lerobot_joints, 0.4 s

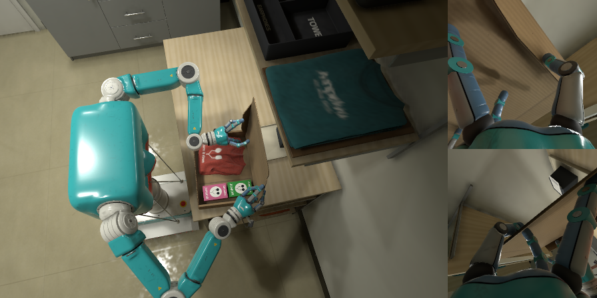R joints 33 65 -28 120 13 -24 -32, 570 -236 226, 87 50 -1, -50 87 0, 0, tips 0 -5 122, 99 0 106, 0 8 122, -101 0 104. L joints 94 27 -90 109 2 -104 18, 555 30 228, 100 6 0, -6 100 -1, 84, tips 0 50 125, 98 0 106, 0 -48 123, -98 0 106. Torso joints 365. Base. Camera 376 -457 1226, 7 39 -92, 98 -19 0
{"right_j1.pos": 33.4, "right_j2.pos": 64.5, "right_j3.pos": -28.4, "right_j4.pos": 120.3, "right_j5.pos": 13.1, "right_j6.pos": -23.7, "right_j7.pos": -31.9, "right_grip.pos": 0, "right_thumb_x.pos": 0.0, "right_thumb_y.pos": -5.5, "right_thumb_z.pos": 121.7, "right_index_x.pos": 98.7, "right_index_y.pos": 0.0, "right_index_z.pos": 106.1, "right_middle_x.pos": 0.0, "right_middle_y.pos": 8.4, "right_middle_z.pos": 121.9, "right_ring_x.pos": -101.2, "right_ring_y.pos": 0.0, "right_ring_z.pos": 103.6, "left_j1.pos": 94.4, "left_j2.pos": 26.9, "left_j3.pos": -89.7, "left_j4.pos": 109.4, "left_j5.pos": 2.4, "left_j6.pos": -104.2, "left_j7.pos": 17.7, "left_grip.pos": 67, "left_thumb_x.pos": 0.0, "left_thumb_y.pos": 49.9, "left_thumb_z.pos": 124.7, "left_index_x.pos": 98.1, "left_index_y.pos": 0.0, "left_index_z.pos": 106.5, "left_middle_x.pos": 0.0, "left_middle_y.pos": -48.0, "left_middle_z.pos": 123.1, "left_ring_x.pos": -98.2, "left_ring_y.pos": 0.0, "left_ring_z.pos": 106.3, "t1.pos": 364.7, "forward.pos": 0.0, "left.pos": 0.0, "turn_left.pos": 0.0}

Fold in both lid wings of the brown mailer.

{"right_j1.pos": 33.0, "right_j2.pos": 63.7, "right_j3.pos": -28.3, "right_j4.pos": 120.1, "right_j5.pos": 12.3, "right_j6.pos": -23.8, "right_j7.pos": -32.1, "right_grip.pos": 0, "right_thumb_x.pos": 0.0, "right_thumb_y.pos": 7.4, "right_thumb_z.pos": 112.7, "right_index_x.pos": 100.7, "right_index_y.pos": 0.0, "right_index_z.pos": 103.2, "right_middle_x.pos": 0.0, "right_middle_y.pos": 7.2, "right_middle_z.pos": 121.7, "right_ring_x.pos": -100.8, "right_ring_y.pos": 0.0, "right_ring_z.pos": 103.0, "left_j1.pos": 93.8, "left_j2.pos": 28.1, "left_j3.pos": -90.4, "left_j4.pos": 110.7, "left_j5.pos": 1.7, "left_j6.pos": -103.4, "left_j7.pos": 18.2, "left_grip.pos": 54, "left_thumb_x.pos": 0.0, "left_thumb_y.pos": 43.9, "left_thumb_z.pos": 124.7, "left_index_x.pos": 98.2, "left_index_y.pos": 0.0, "left_index_z.pos": 106.4, "left_middle_x.pos": 0.0, "left_middle_y.pos": -47.8, "left_middle_z.pos": 123.0, "left_ring_x.pos": -98.1, "left_ring_y.pos": 0.0, "left_ring_z.pos": 106.4, "t1.pos": 368.0, "forward.pos": 0.0, "left.pos": 0.0, "turn_left.pos": 0.0}
